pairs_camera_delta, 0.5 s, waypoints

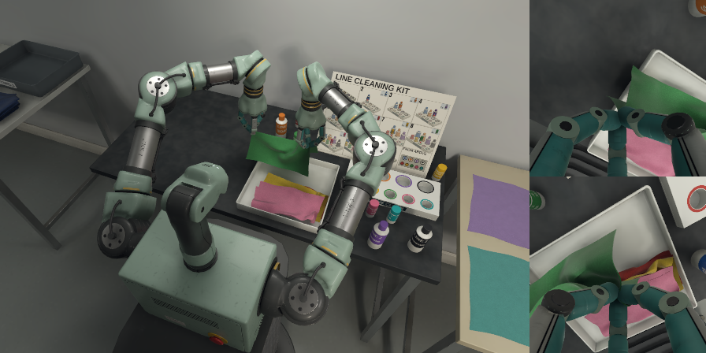R 145 -109 1100, 6 66 75, 18 73 -66, 1, tips 0 -8 145, 5 5 144, -9 6 144. L -45 -163 1143, -7 63 78, 76 -47 45, 0, tips 0 8 144, 2 -3 143, -9 -6 144. Base. Camera 946, 0 -65 -76

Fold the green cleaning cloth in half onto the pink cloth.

R: position x=+0 y=+0 z=+1 rotation rx=+0.0 ry=+0.1 rz=-0.1 grip=-1 thumb thumb_x=+0 thumb_y=+12 thumb_z=-6 index index_x=-14 index_y=-10 index_z=-10 middle middle_x=+13 middle_y=-8 middle_z=-8 | L: position x=+0 y=+0 z=+1 rotation rx=+0.0 ry=+0.0 rz=+0.0 grip=+1 thumb thumb_x=+0 thumb_y=-11 thumb_z=-6 index index_x=-11 index_y=+8 index_z=-8 middle middle_x=+13 middle_y=+8 middle_z=-8 | base forward=-5 left=-82 turn_left=+0.1
